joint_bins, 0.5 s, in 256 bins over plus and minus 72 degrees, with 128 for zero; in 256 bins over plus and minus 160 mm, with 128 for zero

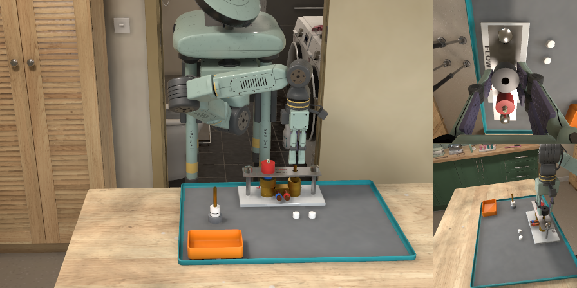R joints 35 117 -69 101 -58 103 -15, 623 173 146, 0 0 -100, 100 0 0, 37. Torso joints 580. Base. Camera 2307 -104 879, -92 2 -38, 3 100 0

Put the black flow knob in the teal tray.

127 129 129 125 129 130 127 1 128 128 128 128
